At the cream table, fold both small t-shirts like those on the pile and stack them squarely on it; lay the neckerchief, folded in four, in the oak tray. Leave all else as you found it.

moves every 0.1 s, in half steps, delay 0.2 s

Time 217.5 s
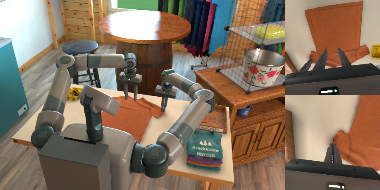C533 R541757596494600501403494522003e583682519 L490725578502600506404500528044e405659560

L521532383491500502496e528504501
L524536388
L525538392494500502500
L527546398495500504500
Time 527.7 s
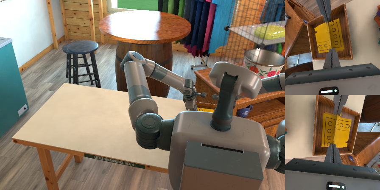C533 R624743568497591541521460589002e686638498 L591743576536588530479539410002e493643540

R499506493499500498500 L497506492498500501500
R499514488497498500500 L496512488
R497518487496498501500 L497518487496500501500
R499522486496500501500 L497522487496500501500
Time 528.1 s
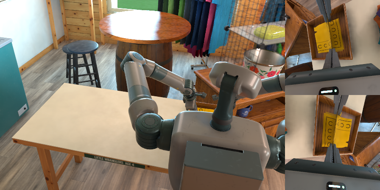C533 R624744568498591541521461589002e686638498 L591744575536588530479539410002e493643540

R499522486496500501500 L497522487496500501500
R499522488496500501500 L497522487
R499522488 L497522490497500500500
R498522491497500500500 L497524490
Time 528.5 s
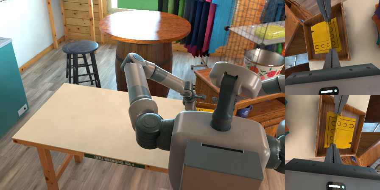C533 R624748566497592538521463591002e686640499 L590748573535589528479536409002e493645540

R498522491497500500500e499528506 L497522492498500501500
R499520493e501530504 L498520494498500501500
R501516494e510536500 L499514496
L499508496498500501500
